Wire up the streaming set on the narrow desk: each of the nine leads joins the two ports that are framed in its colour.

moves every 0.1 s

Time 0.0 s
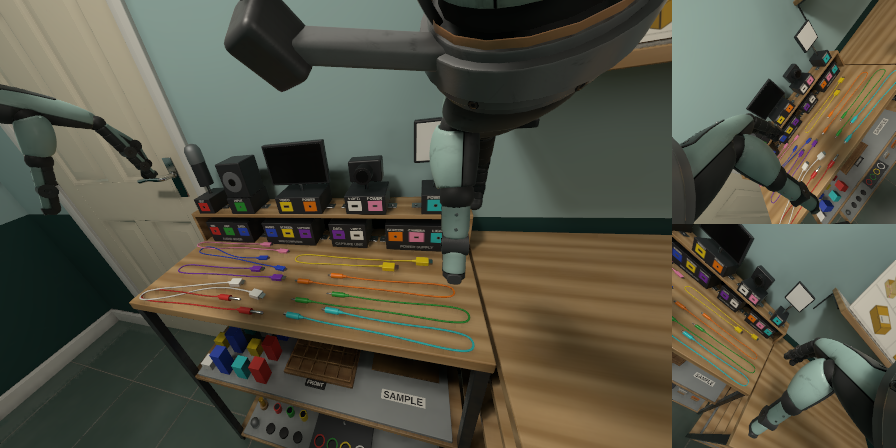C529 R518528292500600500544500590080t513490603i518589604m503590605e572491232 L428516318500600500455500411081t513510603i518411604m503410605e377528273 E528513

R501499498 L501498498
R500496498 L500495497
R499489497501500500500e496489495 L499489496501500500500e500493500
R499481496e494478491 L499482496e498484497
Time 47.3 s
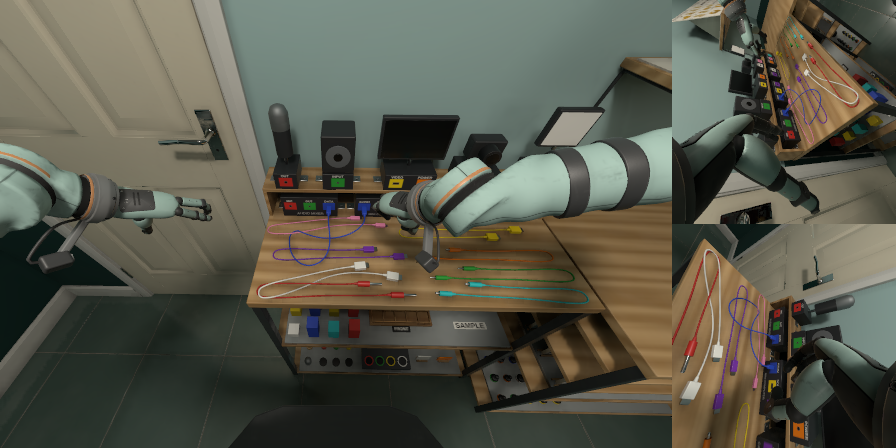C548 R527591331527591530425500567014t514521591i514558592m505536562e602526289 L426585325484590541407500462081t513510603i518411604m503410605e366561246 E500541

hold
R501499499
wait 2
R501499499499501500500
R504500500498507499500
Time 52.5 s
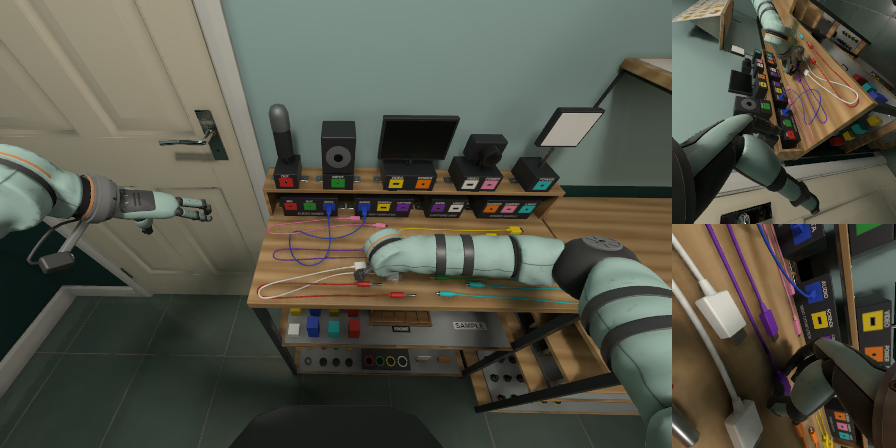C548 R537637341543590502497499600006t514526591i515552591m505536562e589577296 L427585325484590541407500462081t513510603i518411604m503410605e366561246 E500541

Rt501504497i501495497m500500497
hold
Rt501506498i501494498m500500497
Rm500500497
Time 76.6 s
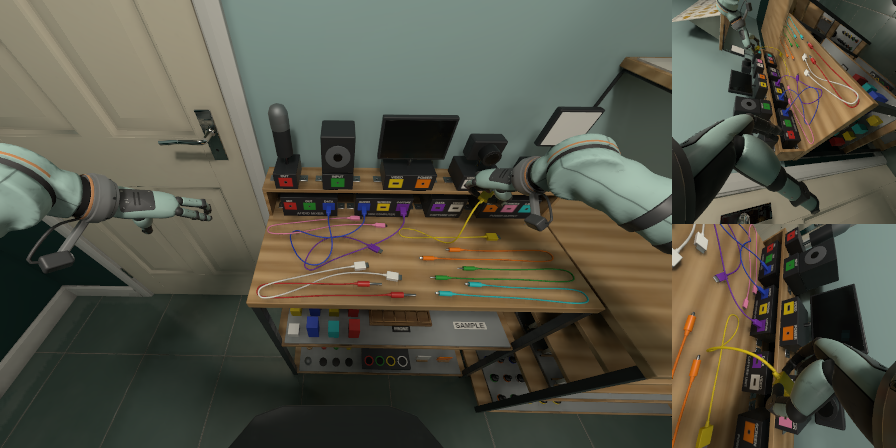C548 R579595352531590531429501570008t515525591i515553592m505538553e624563266 L426585325484590541407500462081t513510603i518411604m503410605e366561246 E500541

R440505501500474501500
R442511506500473500500
R445519513500473500500
R450525518500474501500
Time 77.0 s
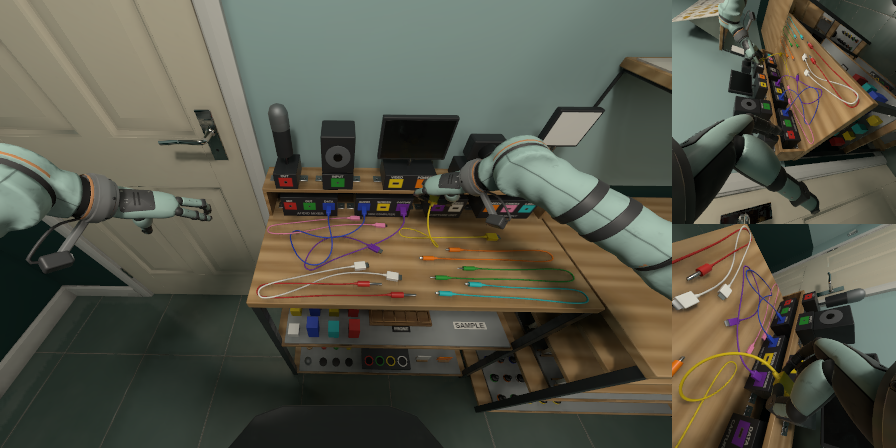C548 R550600355515590541405501532008t515525591i515553592m505538553e614572279 L426585325484590541407500462081t513510603i518411604m503410605e366561246 E500541

R456529520500475501500
R462531520501477501500
R473533516501486501500
R484534511
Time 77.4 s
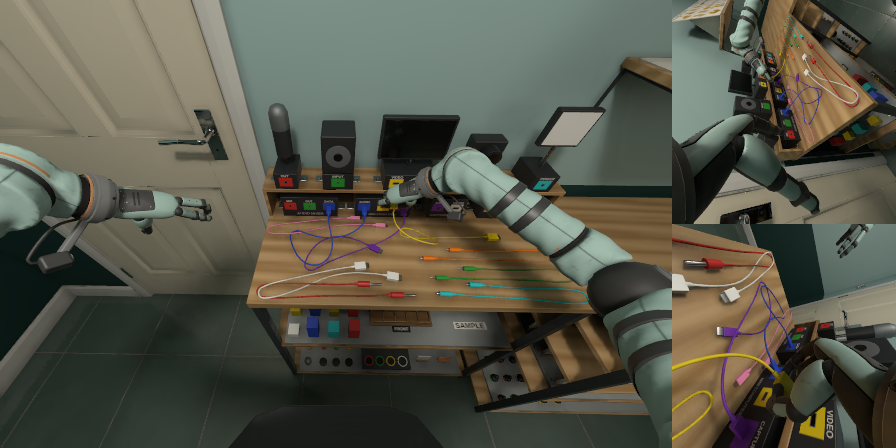C548 R533614364501590544400500501008t515525591i515553592m505538553e598581288 L426585325484590541407500462081t513510603i518411604m503410605e366561246 E500541

R493531506
R499526503
R502518502t501516492i503485491
R502511501t501512495i503489494m500500499
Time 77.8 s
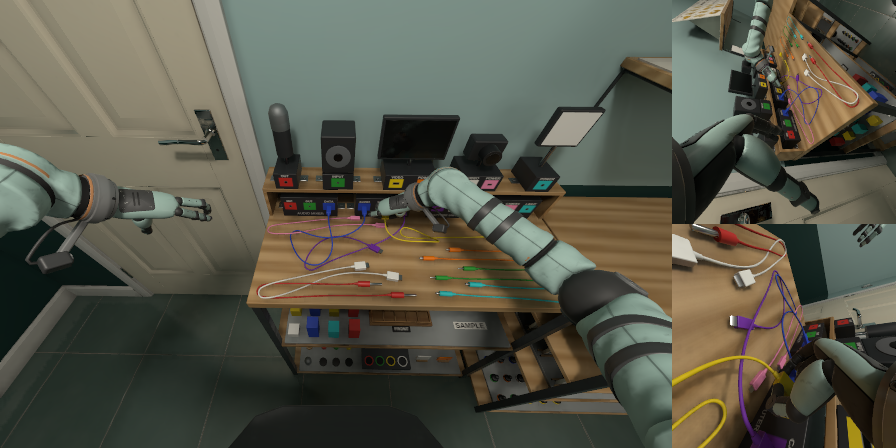C548 R530626366500590544400500501008t515525591i515553592m505538553e593586288 L426585325484590541407500462081t513510603i518411604m503410605e366561246 E500541

R501505500t500508497i501492496
hold
hold
hold
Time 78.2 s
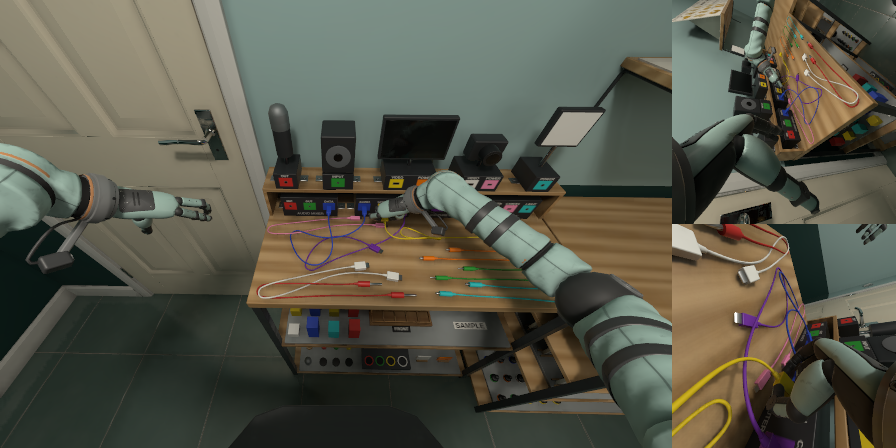C548 R531628367500590544400500501008t514525591i515553592m505538552e593587288 L426585325484590541407500462081t513510603i518411604m503410605e366561246 E500541

hold
hold
R501499500498500500500
R501500502495500500500
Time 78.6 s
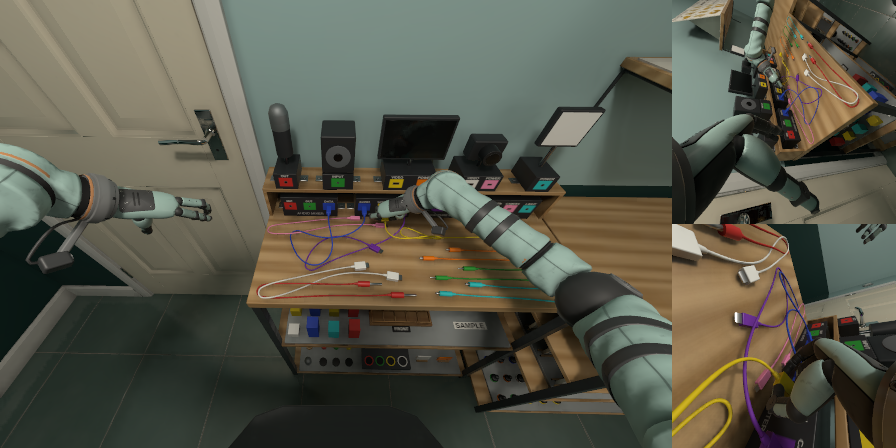C548 R531628367501590543400500501008t514525591i515553592m505538552e592587289 L426585325484590541407500462081t513510603i518411604m503410605e366561246 E500541

R500500503494501501500
R500500503494501501500
R501500502494501501500
R501500501496501501500
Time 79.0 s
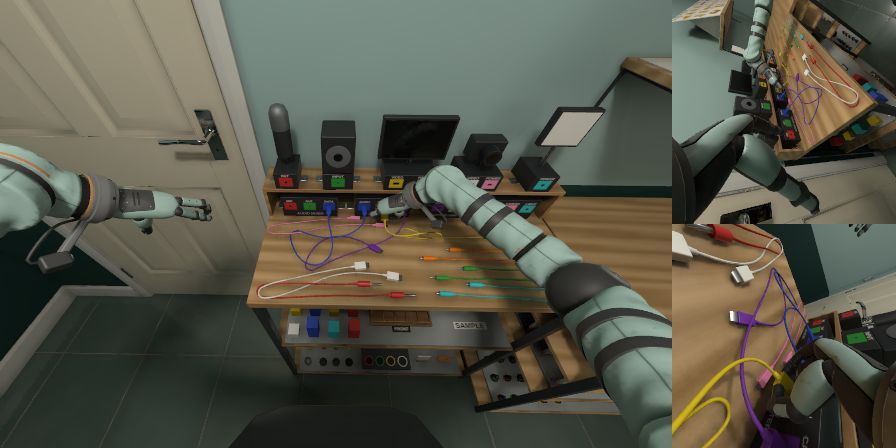C548 R531629368500594534400499502008t514525591i515553592m505538552e589585291 L426585325484590541407500462081t513510603i518411604m503410605e366561246 E500541

R501499500498500500500
hold
hold
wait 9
R500498500
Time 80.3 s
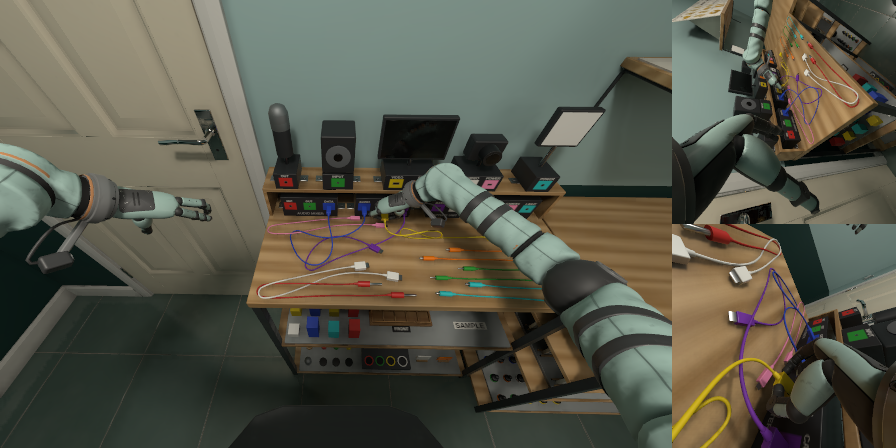C548 R531629368500595532400499502008t514525591i515553592m505538552e588585292 L426585325484590541407500462081t513510603i518411604m503410605e366561246 E500541

R499498501
R500498501
R501498501
R501498502
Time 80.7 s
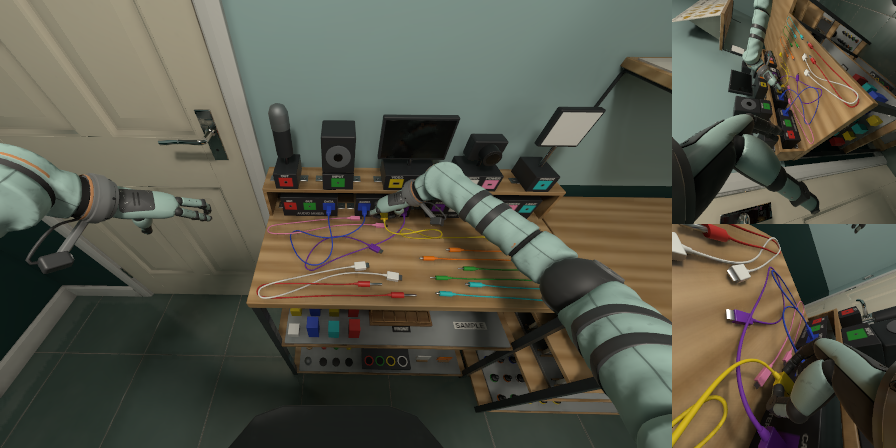C548 R531629369500595532400499502008t514525591i515553592m505538552e588585293 L426585325484590541407500462081t513510603i518411604m503410605e366561246 E500541

R501498502
R501497501t502509496i502491495m500500501
R500496501t501511495i502489494
R501495501t501513494i502488493
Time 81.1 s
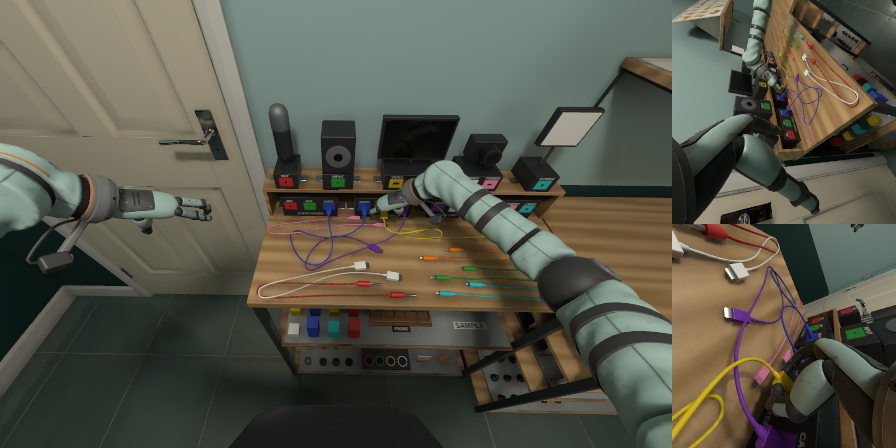C548 R530628370500595532400499502008t515524591i515553592m505538553e587584293 L426585325484590541407500462081t513510603i518411604m503410605e366561246 E500541

R501495500t501514493i503486492
R501495500t501516492i503485491
R501496500t501518491i504483490
R501497500
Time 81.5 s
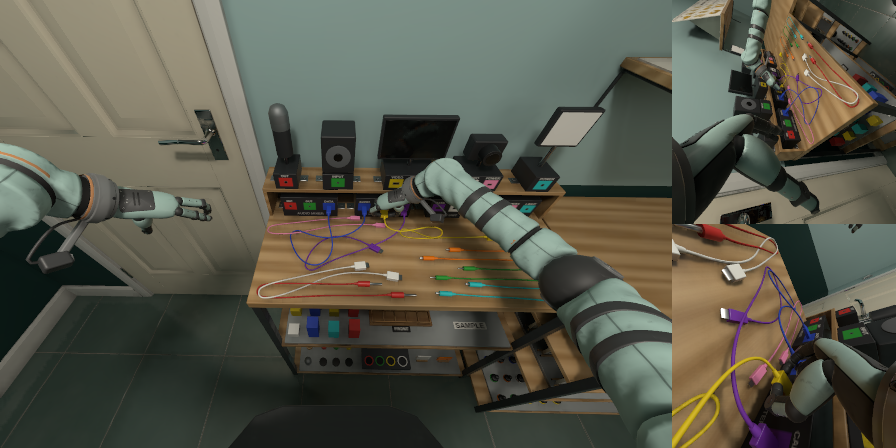C548 R530627370500595532400499502008t516524591i516552592m505538553e587584294 L426585325484590541407500462081t513510603i518411604m503410605e366561246 E500541

Rt501519490i503483489
hold
hold
hold
